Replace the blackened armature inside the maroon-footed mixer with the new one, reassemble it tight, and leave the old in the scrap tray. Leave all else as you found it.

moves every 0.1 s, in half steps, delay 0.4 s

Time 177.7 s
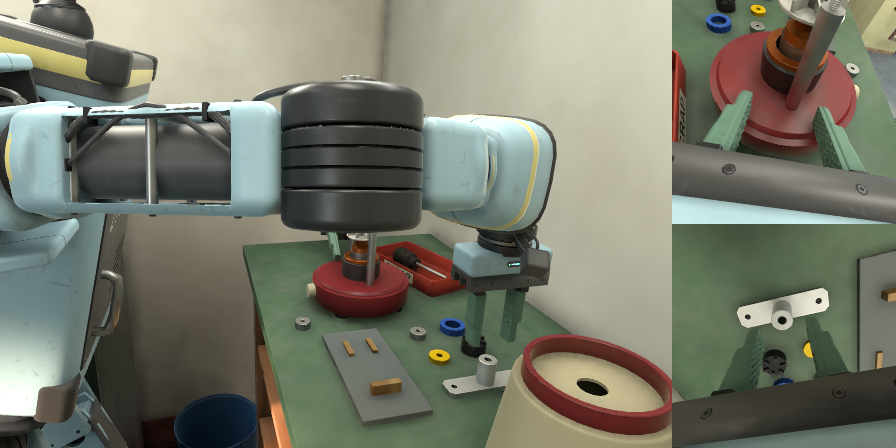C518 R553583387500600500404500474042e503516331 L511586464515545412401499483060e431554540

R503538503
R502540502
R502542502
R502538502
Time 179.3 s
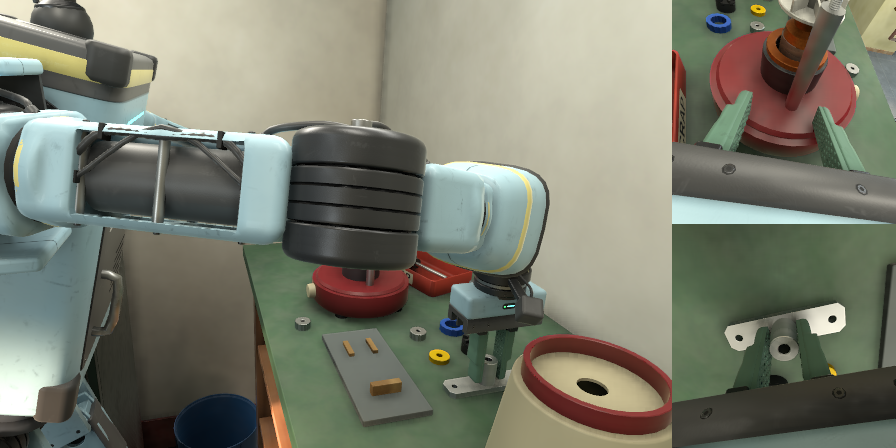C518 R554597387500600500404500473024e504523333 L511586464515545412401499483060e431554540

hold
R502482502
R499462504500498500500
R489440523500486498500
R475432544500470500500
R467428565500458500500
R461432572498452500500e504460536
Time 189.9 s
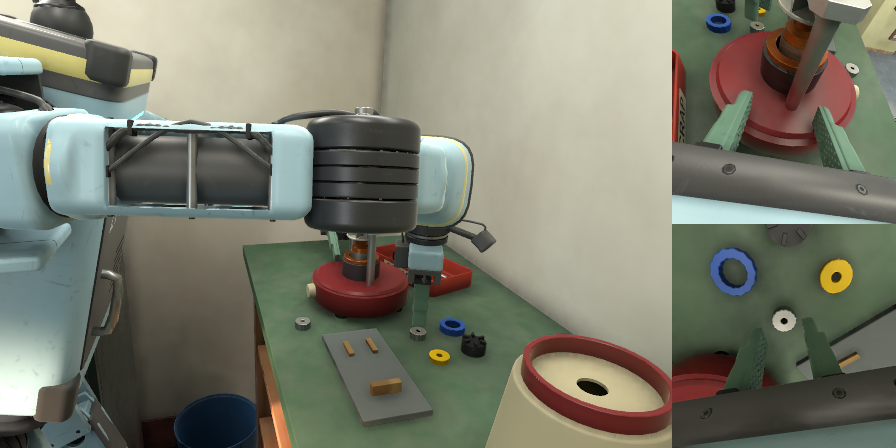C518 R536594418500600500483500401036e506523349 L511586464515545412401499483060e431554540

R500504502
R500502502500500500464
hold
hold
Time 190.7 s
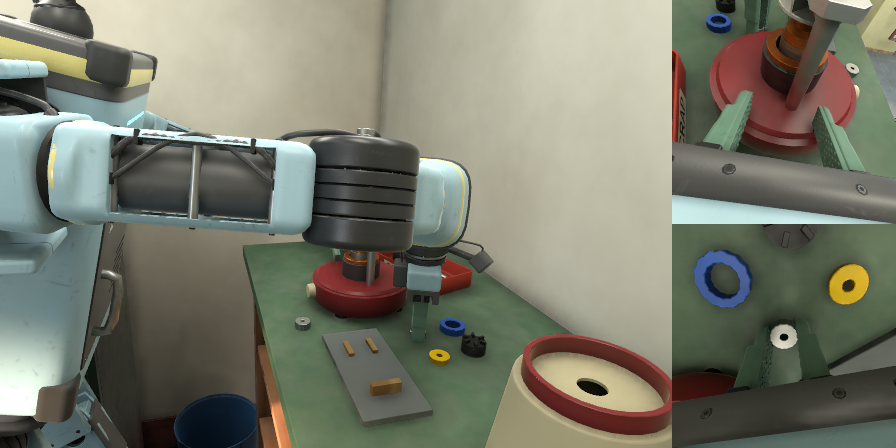C518 R536601418500600500483500401023e506526350 L511586464515545412401499483060e431554540

R502458500500498502500
R502426502500488500500
R502406502500476500500
R502392502498468500500
R502390500498464500500
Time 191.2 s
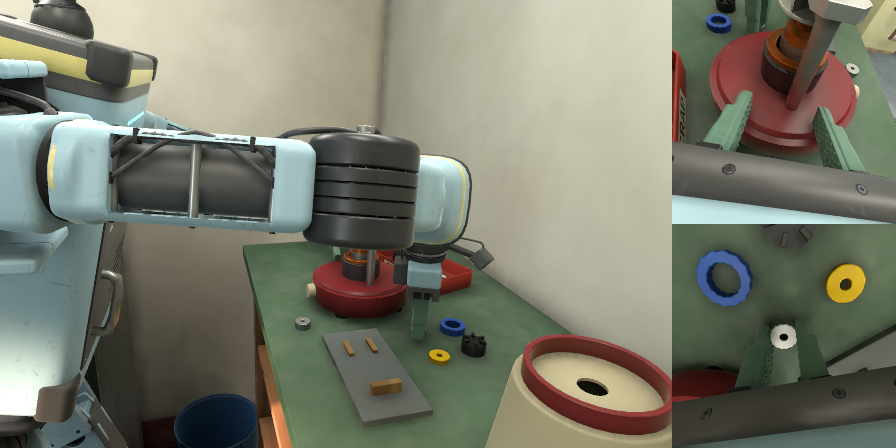C518 R536598418500600500483500401022e506526350 L511586464515545412401499483060e431554540

R500390502500462500500e494442499
R499394504500462502500
R495402513500462502500
R490414527498462500500
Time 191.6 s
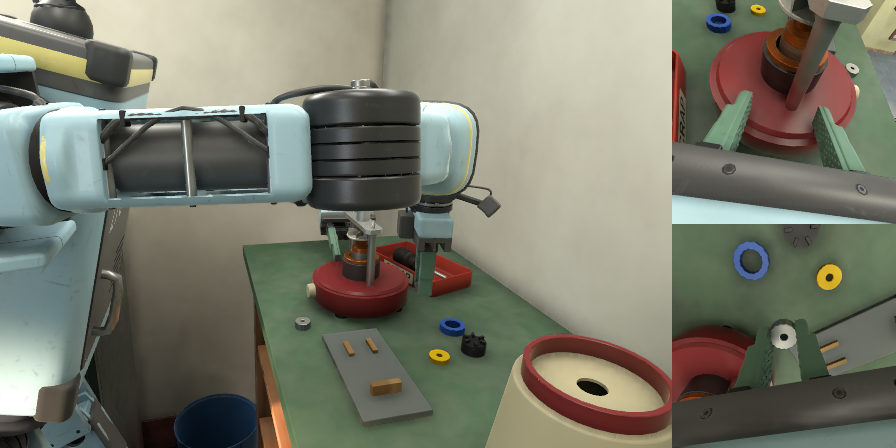C518 R536577418500600500502500400022e506517348 L511586464515545412401499483060e431554540

R479432546498462500500
R470448560500462500500
R462466576500462500500
R456476590500462500500
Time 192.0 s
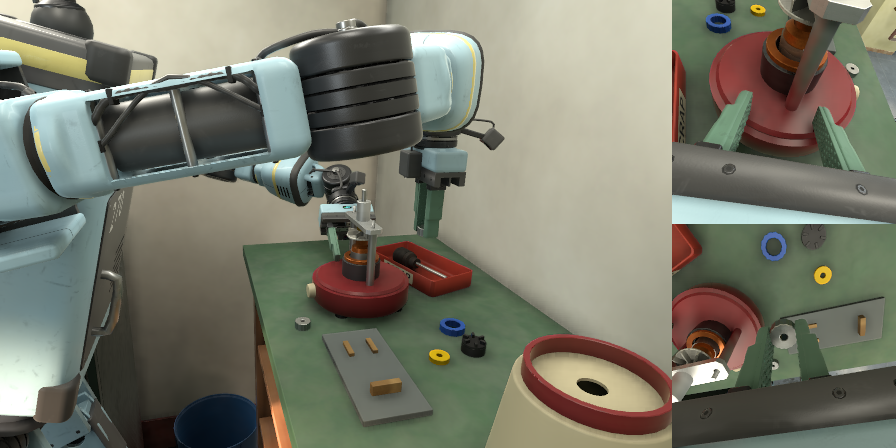C518 R535555420500600501530501405022e504506349 L511586464515545412401499483060e431554540

R452484599500462500500
R450488599500464500500
R448490600500462500500
R452494597502462500500
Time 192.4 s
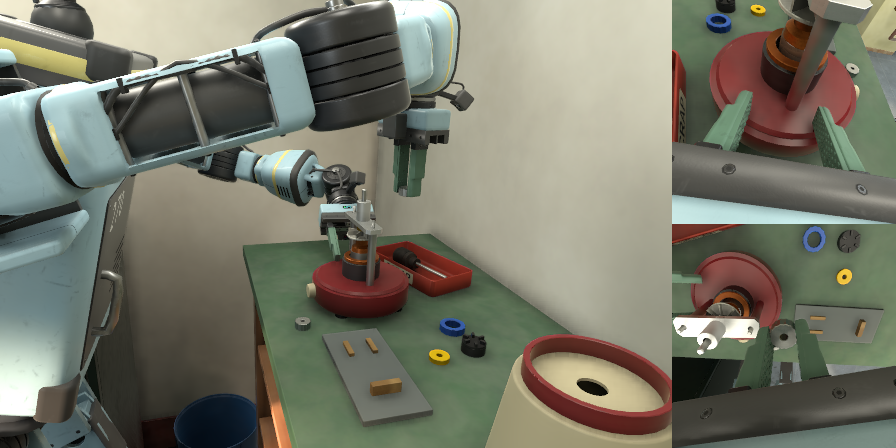C518 R528545434499600500556500417022e503500360 L511586464515545412401499483060e431554540

R462516578502462500500
R475542553500464500500
R488556527500470500500e496522519
R498552509502480500500
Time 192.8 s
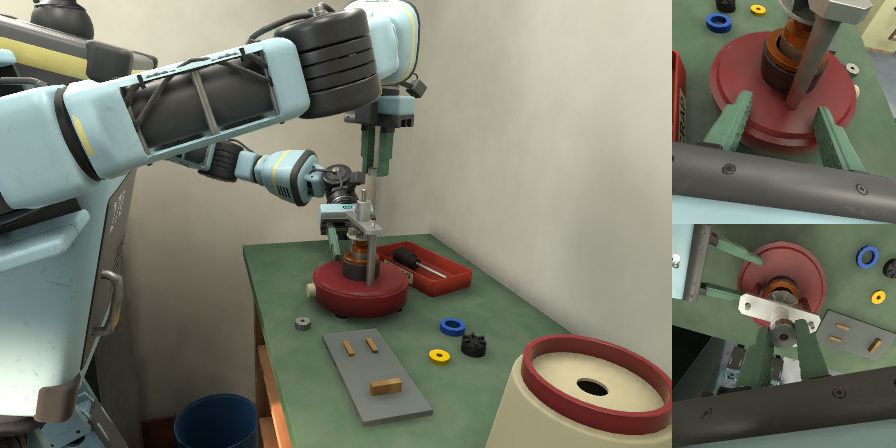C518 R517542455499600499577500436022e498499380 L511586464515545412401499483060e431554540

R502532500502490500500
hold
hold
hold
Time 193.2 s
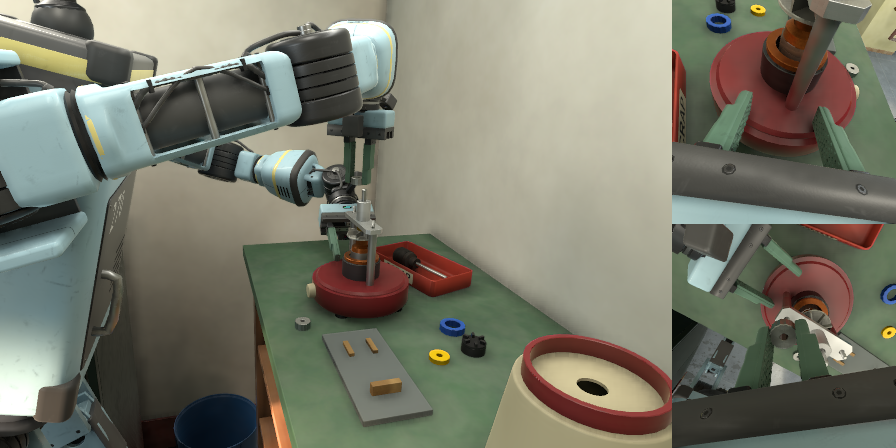C518 R512550465500600500590500457022e494503391 L511586464515545412401499483060e431554540

R498512492
R495522485
R495526485
R498522490
R499518496
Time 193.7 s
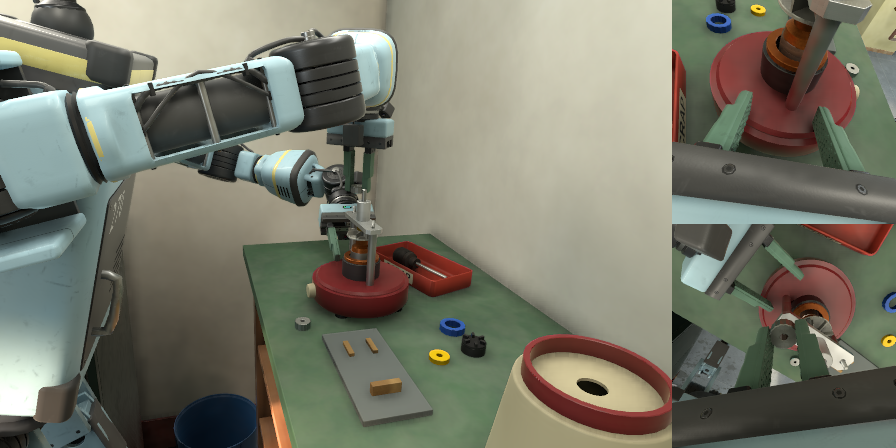C518 R512553465500600500591500459022e495504390 L511586464515545412401499483060e431554540

R502514500
R502510502
hold
hold
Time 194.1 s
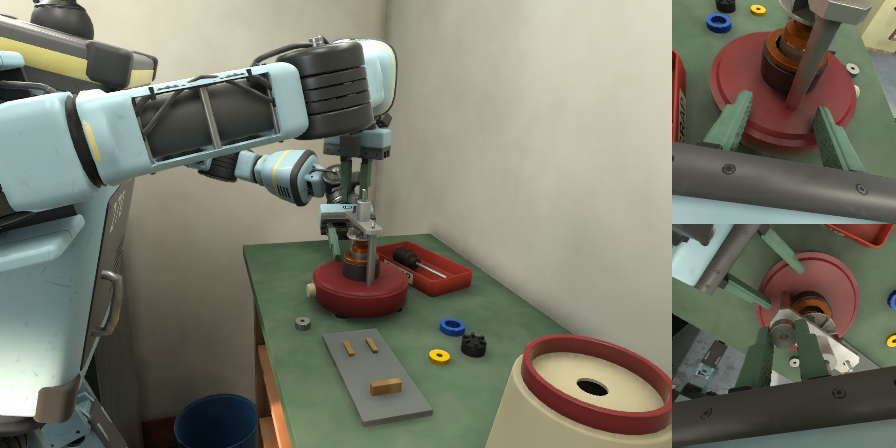C518 R511557462500600500591500459022e497506386 L511586464515545412401499483060e431554540

hold
R500504502
R500508502
R500512502
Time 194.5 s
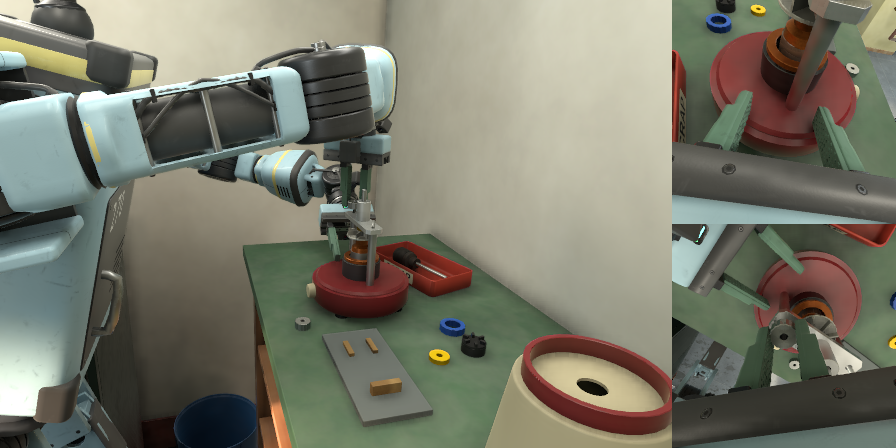C518 R511560462500600500591500459022e498507386 L511586464515545412401499483060e431554540

R500510502
R500506502
hold
hold
R500504502500524502500
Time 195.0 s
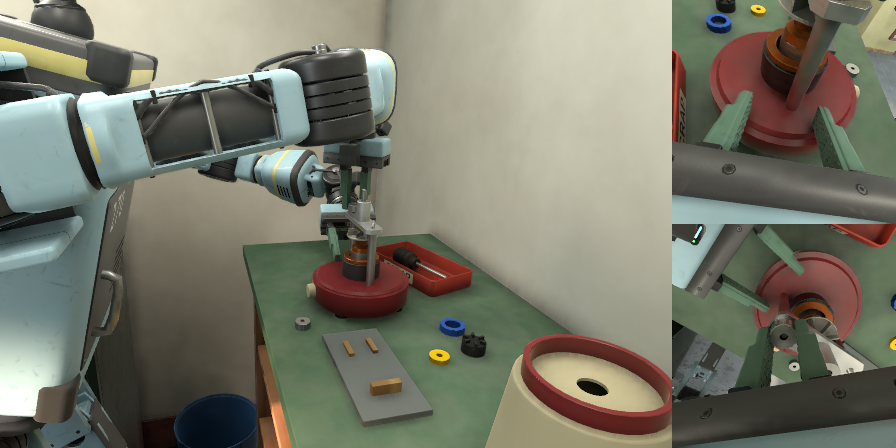C518 R511561461500600500591500459022e498508386 L511586464515545412401499483060e431554540

R500504502500554502500
R500504502500582502500
R500504502500598502500
R500504502500606502500
R500504502500608502500
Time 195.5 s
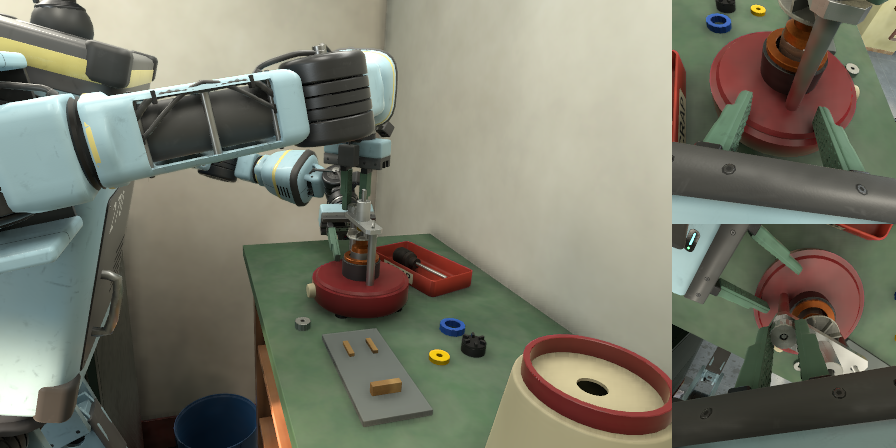C518 R511561461500600500586500448022e498508386 L511586464515545412401499483060e431554540

R500504502500610502500e496486501
R500504502500610500500
R500504502500610500500
R500504502500608500500
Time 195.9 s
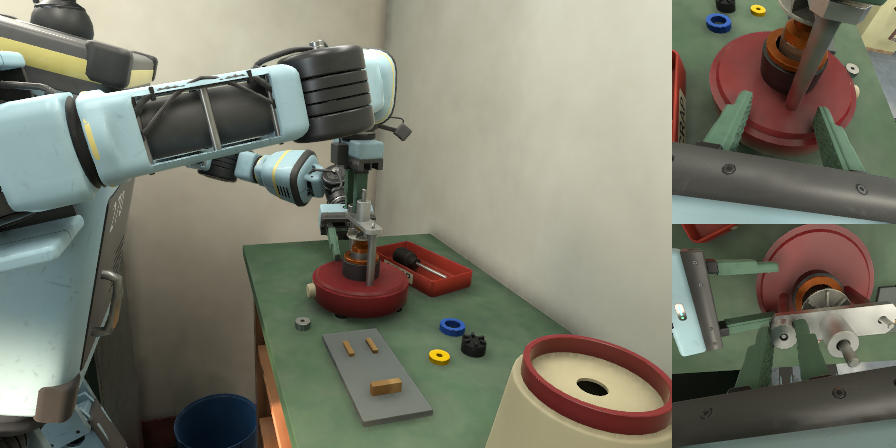C518 R511561462500600500531500405022e497507386 L511586464515545412401499483060e431554540

R500504500500608500500
R500504500500608500500
R500504500500608500500
R500502500500608500500
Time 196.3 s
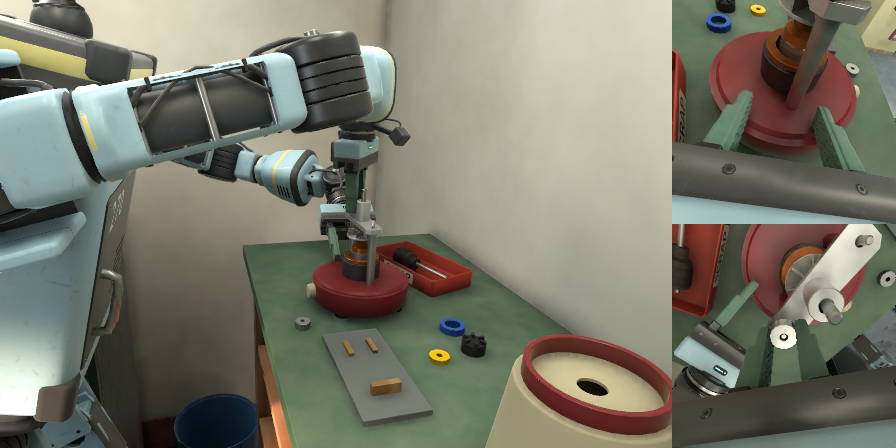C518 R511561462500600500453500412022e497504387 L511586464515545412401499483060e431554540

R500502500500608500500e494482501
R500502500500608500500
R500502500500608500500
R500502500500608500500
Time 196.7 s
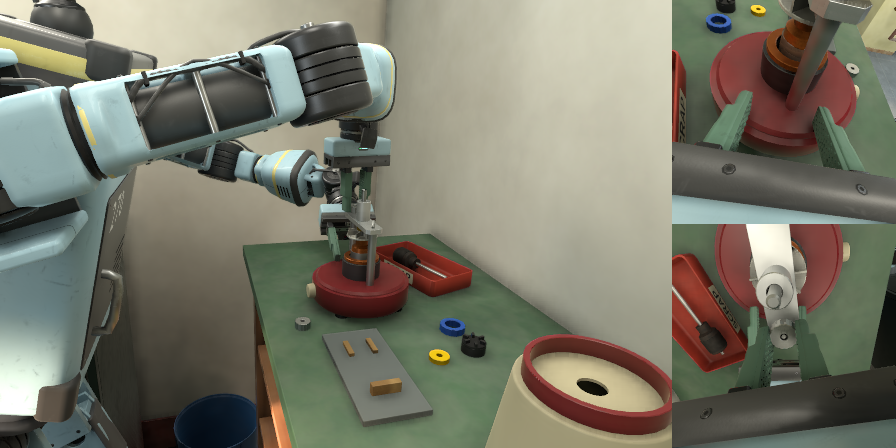C518 R511561462500600500404500472022e496502387 L511586464515545412401499483060e431554540

R500502500500608500500
R500502500500606500500
R500502500500606500500e491478504
R500502500500608500500
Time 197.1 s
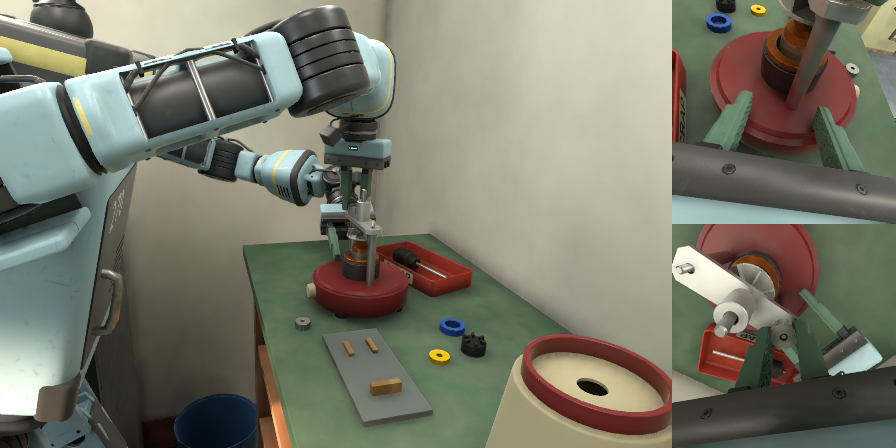C518 R511561462500600500413500549022e495499387 L511586464515545412401499483060e431554540

R500502500498608500500
R498502500498608500500
R498502500498608500500
R498502500498608500500
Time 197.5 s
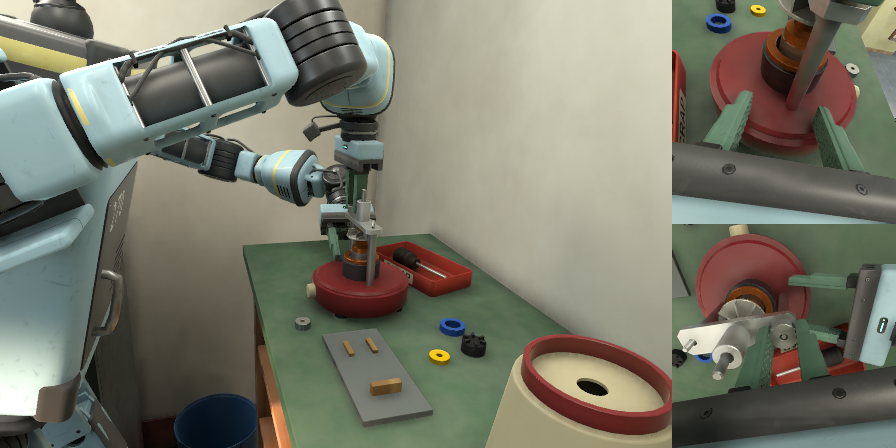C518 R511561462500600500473500596022e493496388 L511586464515545412401499483060e431554540

R500502500498608500500
R500502500498604500500
R500502500498588500500
R500502500498568500500e485484507
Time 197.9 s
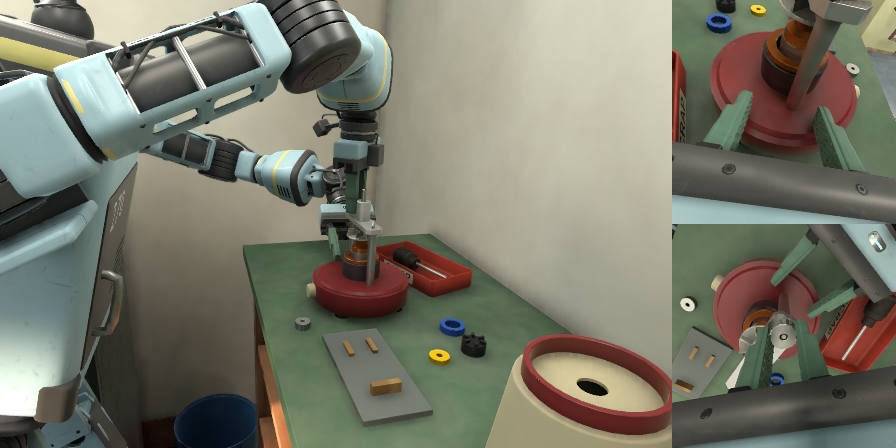C518 R511561462500600500551500586022e491492389 L511586464515545412401499483060e431554540

R500502502500538500500
hold
R500502502498502500500
hold
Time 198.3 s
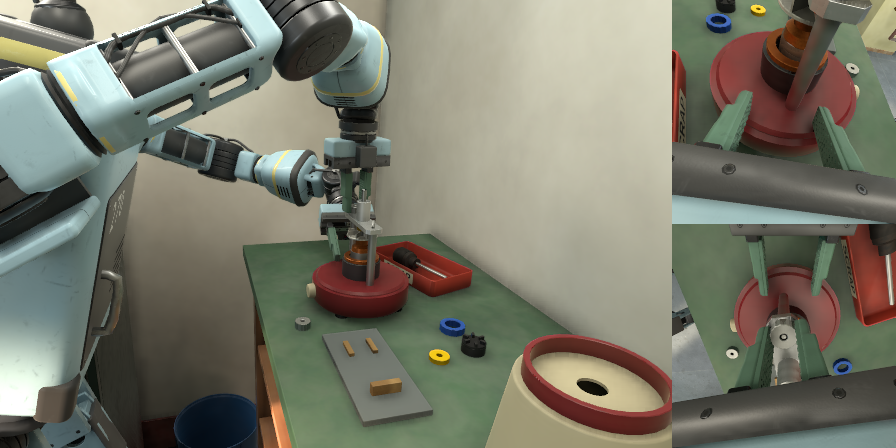C518 R511561462500600500594500533022e489488390 L511586464515545412401499483060e431554540

hold
R500502500500498500510
hold
hold
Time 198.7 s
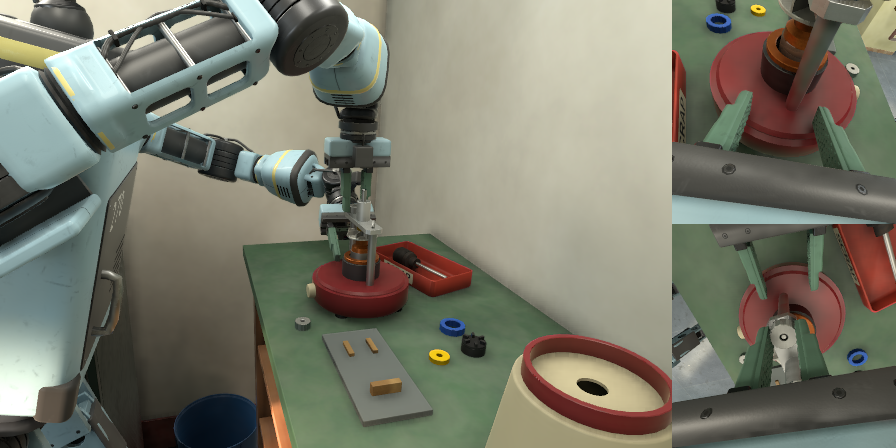C518 R511561462500600500598500522022e487487391 L511586464515545412401499483060e431554540

hold
R502502502500496500500
R502502502500474500500
R502502502500446502500
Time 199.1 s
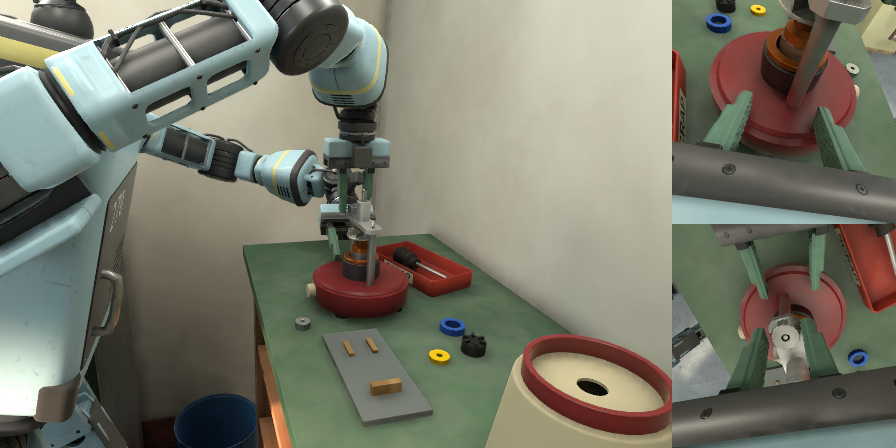C518 R510562462500600500597500523032e487487391 L511586464515545412401499483060e431554540

R502500502500418500500
R502500500500398500500
R500502500500388500500
R502502502500388500500
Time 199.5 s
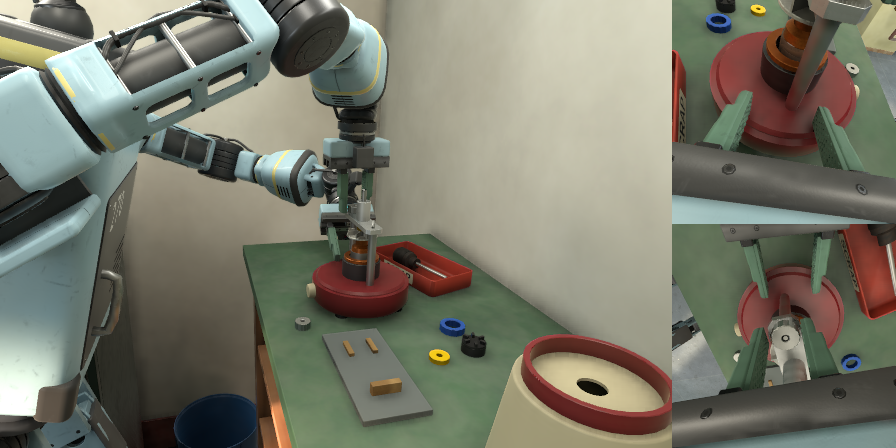C518 R510562462500600500593500536032e488487391 L511586464515545412401499483060e431554540

R502502502500388500500
R502500502500386500500
R500500502500386500500
R500502502500388500500e506512499
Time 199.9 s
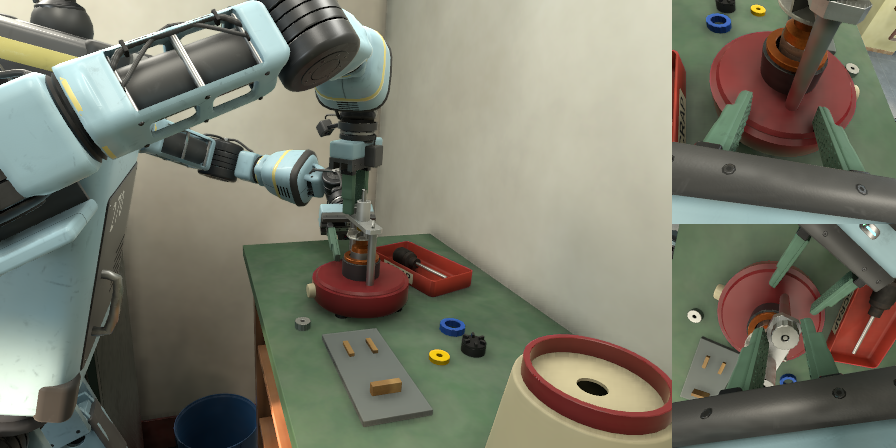C518 R510562462500600500544500590032e491491389 L511586464515545412401499483060e431554540

R502502500500388500500
R502502500500386500500
R502502500500388500500
R500500502500388500500
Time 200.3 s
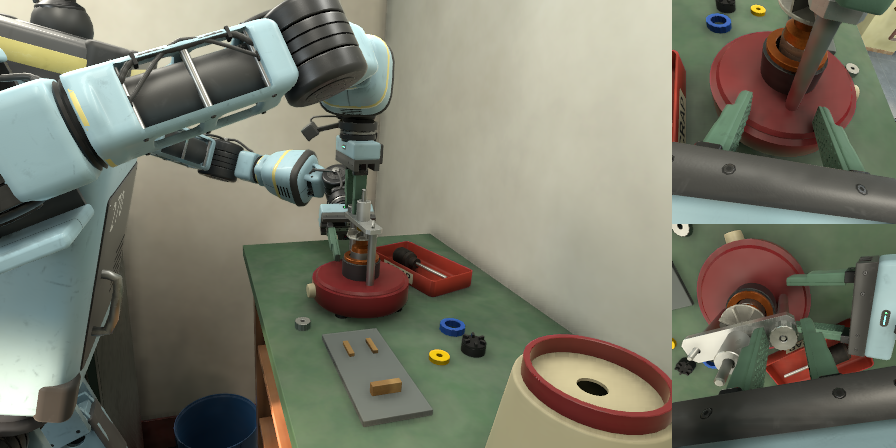C518 R510561462500600500463500593032e493496388 L511586464515545412401499483060e431554540

R500500502500386500500
R502502502500386500500
R502502502500388500500
R502502500500388500500
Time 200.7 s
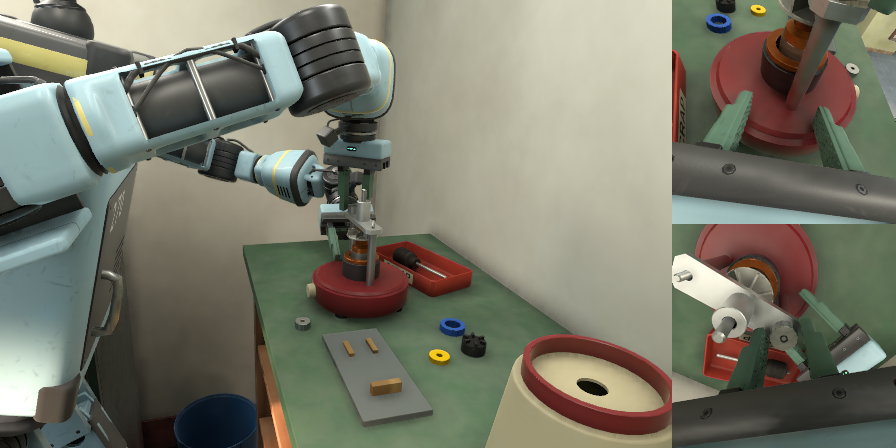C518 R511562462500600500406500535032e495499387 L511586464515545412401499483060e431554540

R502502500500388500500
R502502502500386500500e502506500
R502500502500386500500
R500500502500388500500
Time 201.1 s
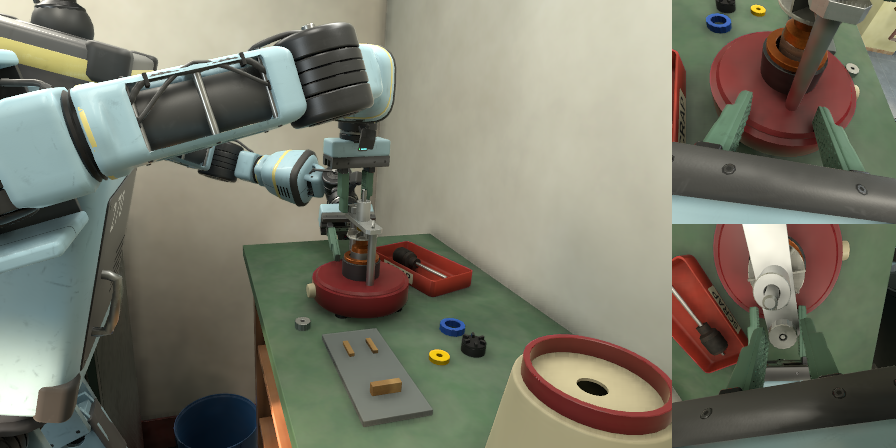C518 R511561462500600500411500454032e496503386 L511586464515545412401499483060e431554540

R500500500500388500500
R502502500498386500500
R502502502498386500500
R500502502500390500500
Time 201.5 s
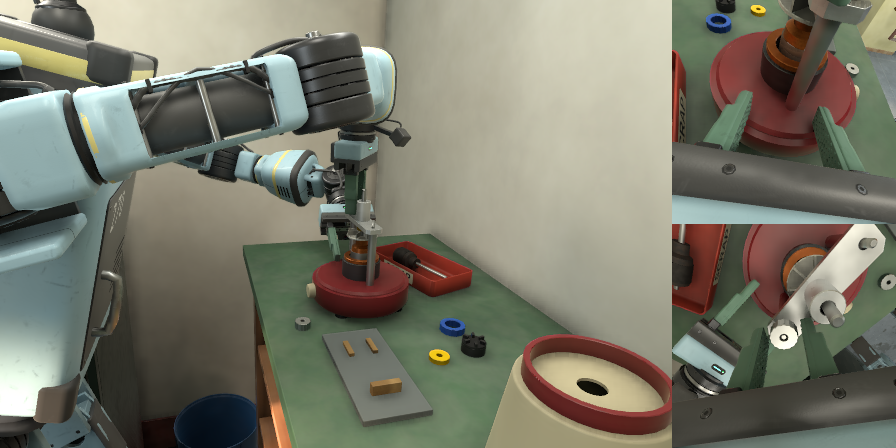C518 R511561462500600500475500403032e497505386 L511586464515545412401499483060e431555540

R500500502500406500500
R502500500500428500500
R502502502500460500500
hold
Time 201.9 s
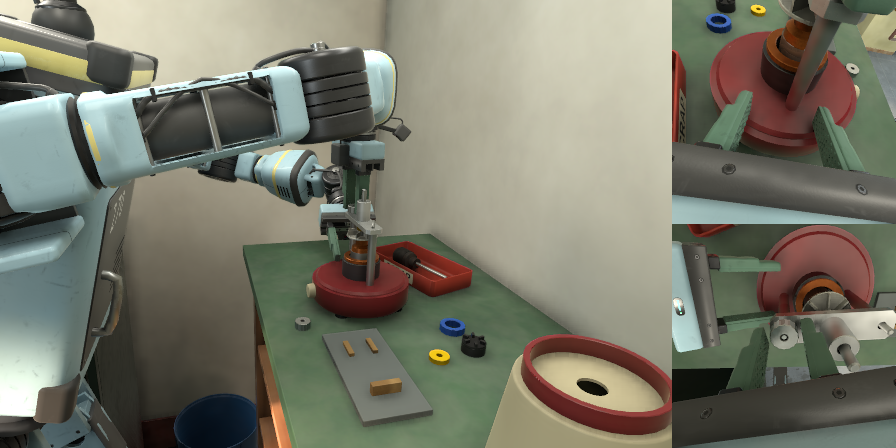C518 R511562462500600500554500416032e498507386 L511586464515545412401499483060e431555540

hold
R500500500500500500468
hold
hold
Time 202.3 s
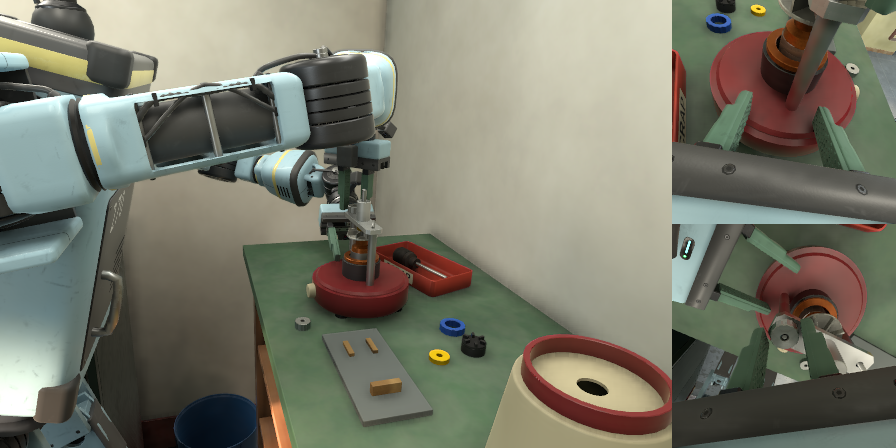C518 R511562462500600500585500447032e498509386 L511586464515545412401499483060e431555540

hold
R500500502500504502500
R500500502500528502500
R500500502500556502500
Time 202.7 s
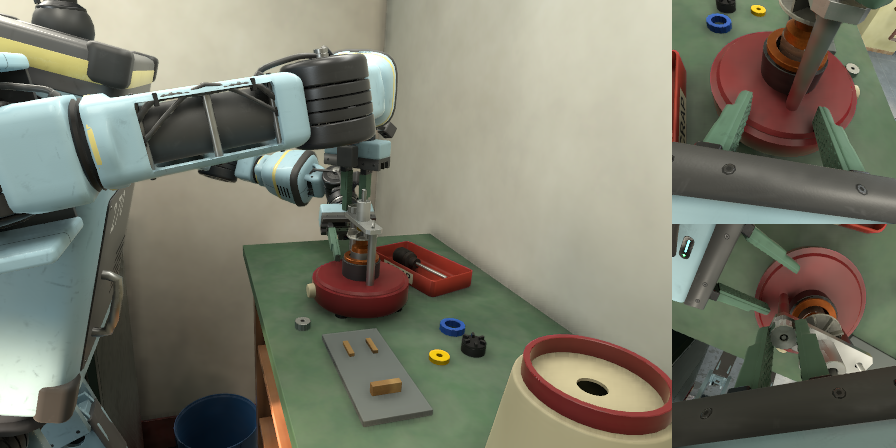C518 R511562461500600500585500447022e498509386 L511586464515545412401499483060e431555540

R500500502500582502500e496488501
R500500502500602502500
R500500502500610502500
R500500502500612500500
R500500502500614500500
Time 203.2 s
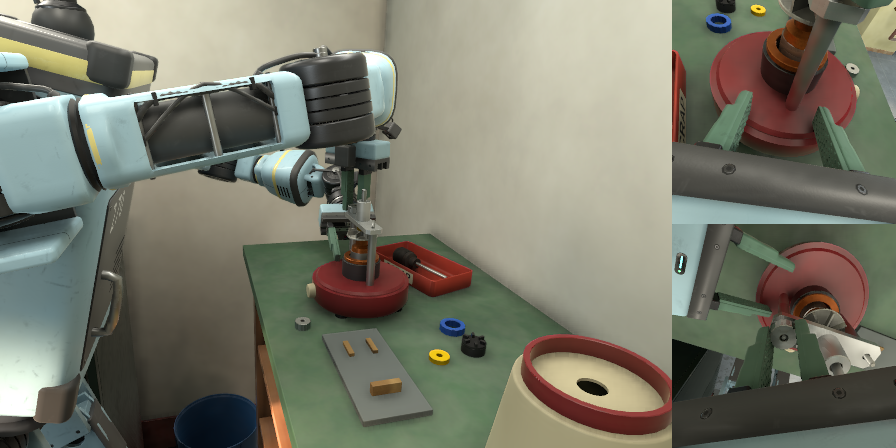C518 R511562461500600500572500431022e498509386 L511586464515545412401499483060e431555540

R500500502500614500500
R500500502500614500500
R500500500500612500500e497484497
R500500500500612500500
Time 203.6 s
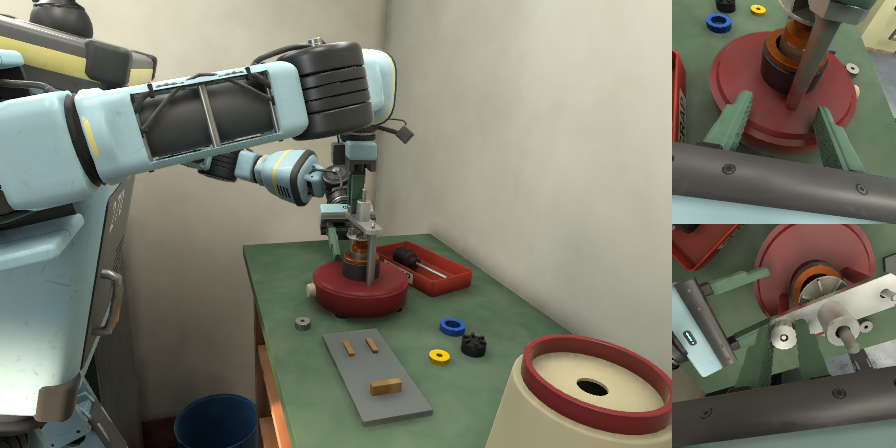C518 R511562462500600500503500400022e497506386 L511586464515545412401499483060e431554540

R500500500500612500500
R500500500500614500500
R500500500500614500500
R500500500500612500500e492478502
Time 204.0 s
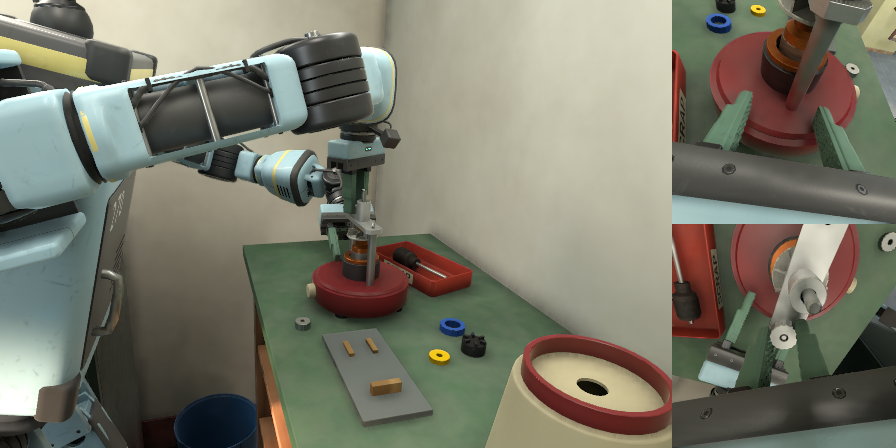C518 R511562462500600500428500431022e497504387 L511586464515545412401499483060e431554540

R500500500500612500500
R500500500500614500500
R500500500500614500500
R500500500500612500500
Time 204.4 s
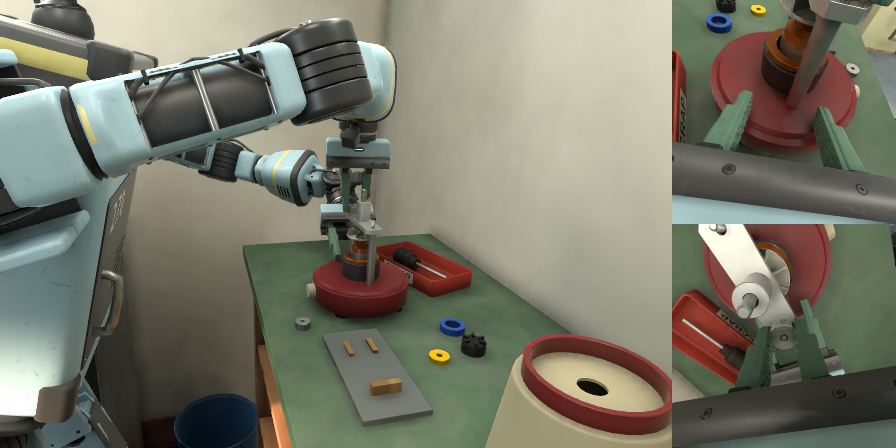C518 R511562462500600500400500508022e496501387 L511586464515545412401499483060e431554540

R500500500500612500500
R500500500500614500500
R500500500498614500500
R500500500498614500500e486478511
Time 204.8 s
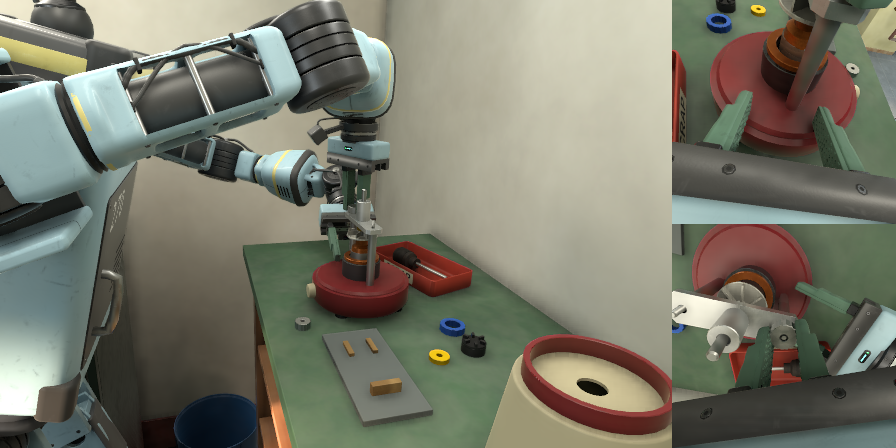C518 R511562462500600500439500579022e494497387 L511586464515545412401499483060e431554540

R500500500498614500500
R500500500498612500500
R500500500498610500500
R500500500498594500500
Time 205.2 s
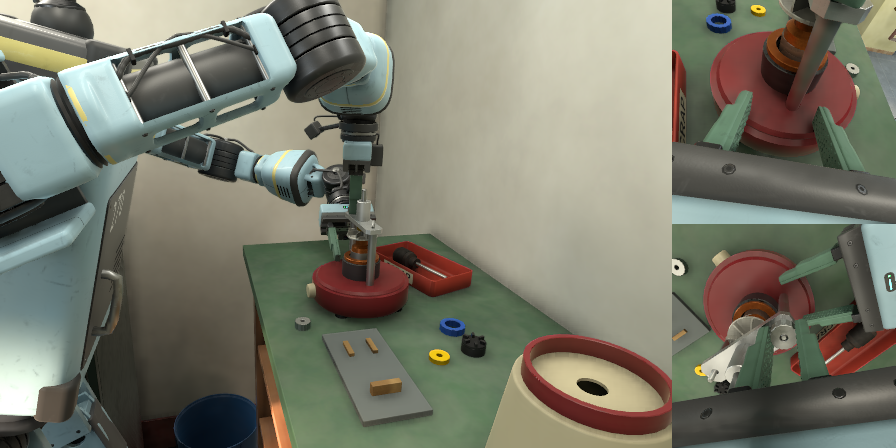C518 R511562462500600500517500598022e493494388 L511586464515545412401499483060e431554540

R500500500498572500500
R500500500500540500500
hold
hold
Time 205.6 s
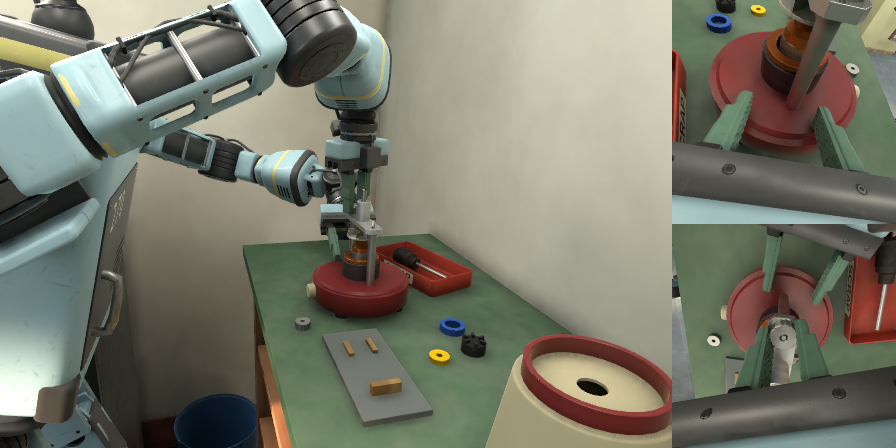C518 R511562462500600500584500554022e490489390 L511586464515545412401499483060e431554540

hold
R500500500500500500510
hold
hold
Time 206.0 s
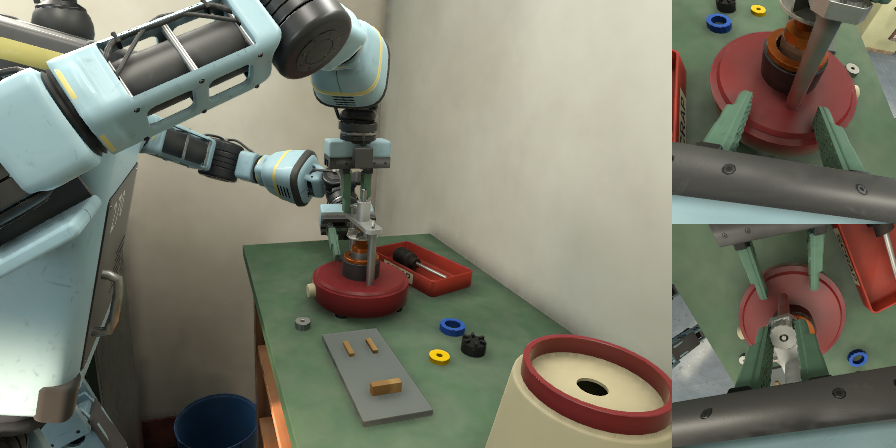C518 R511562462500600500597500522022e488488391 L511586464515545412401499483060e431554540

R502500502
R502500502498484500500
R502500502498458500500
R502502502500430502500
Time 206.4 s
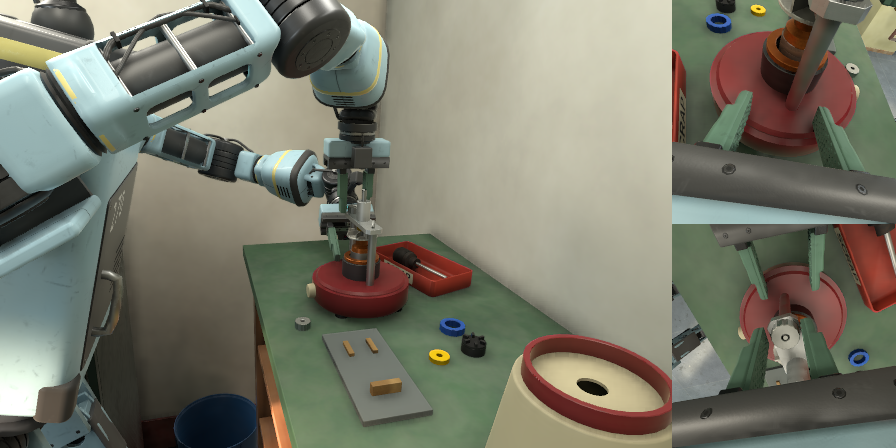C518 R510562462500600500598500522032e488488391 L511586464515545412401499483060e431554540

R502502500500406502500
R502502500500392500500
R502502502500388500500e509514494
R502502502500388500500
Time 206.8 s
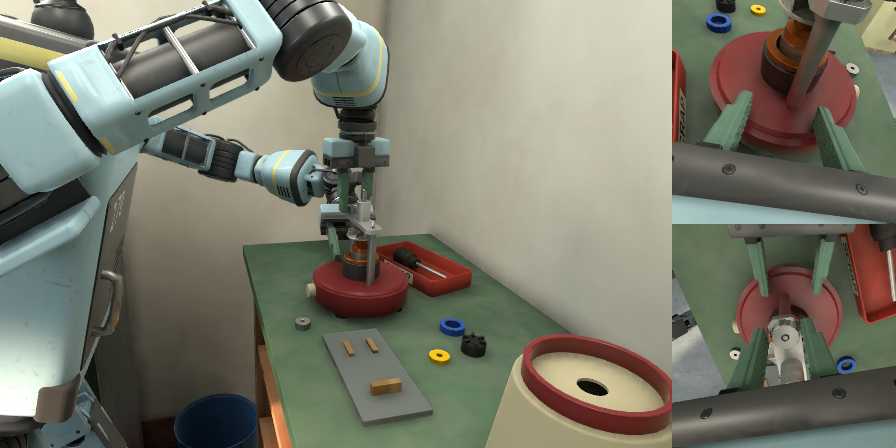C518 R511561462500600500591500542032e489488391 L511586464515545412401499483060e431554540

R500500502500388500500
R500500500500388500500
R502502502500386500500
R502502502500386500500
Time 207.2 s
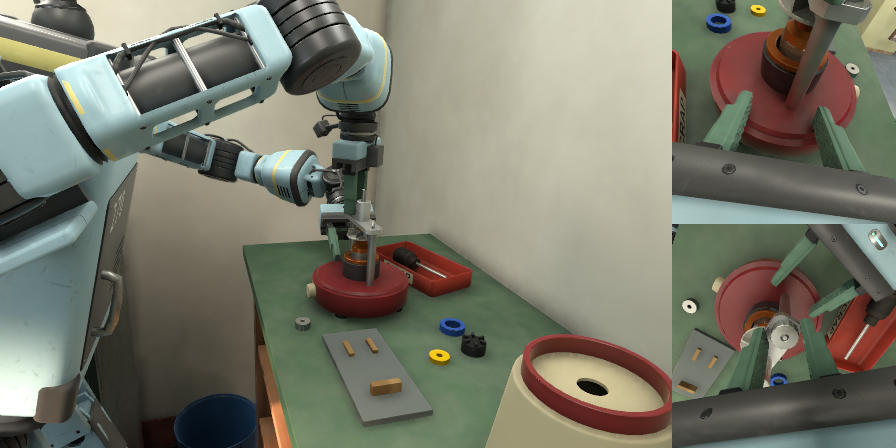C518 R511562462500600500534500594032e491492389 L511586464515545412401499483060e431555540

R502502502500388500500
R502502500500388502500
R502502500500386502500
R500500502500386500500e503510497
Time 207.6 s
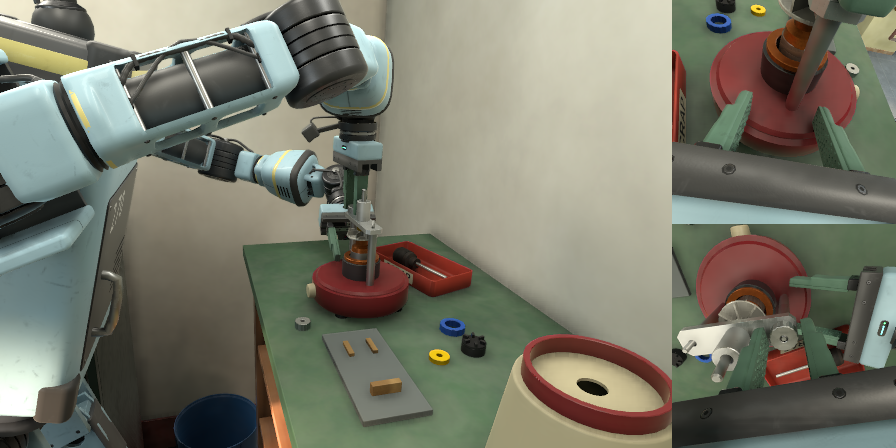C518 R511562462500600500453500588032e494496388 L511586464515545412401499483060e431555540

R500500502500388500500
R500502502500388500500
R502504500500388500500
R502500500500386500500
